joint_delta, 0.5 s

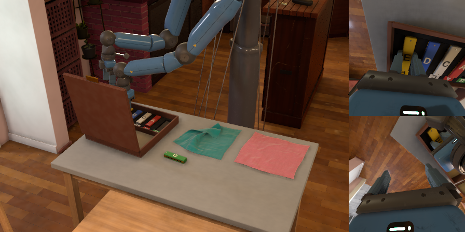R joints -2 15 93 0 -104 2, 537 -198 928, 8 0 -100, 0 100 0, 94. L joints -35 30 49 0 -79 70, 503 -77 810, 0 0 -100, -58 81 0, 25. Torso joints 766. Base. Camera 1012 1687 1875, -34 -78 -52, -91 41 -2

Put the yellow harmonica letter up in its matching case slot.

L499499502497500497515 B500500500
